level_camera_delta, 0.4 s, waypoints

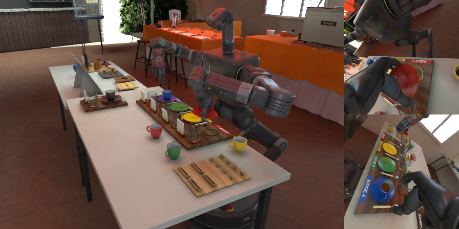R -60 469 1589, 0 100 0, 10 0 -99, 74, tips 14 2 124, 24 91 125, 6 92 126, -10 41 66, -21 39 59. L 159 485 1114, 2 100 3, -33 3 -94, 96, tips 15 15 121, 21 -110 122, 4 -109 124, -12 -106 121, -28 -102 104. Base. Camera 622, 1 40 91, 100 -1 0

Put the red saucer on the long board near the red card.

R499501500499499500499t500501500i500500500m500500500r500500500l500500500 L537561534500526499499t497492502i499512504m500508501r501504501l500500500 B500500500
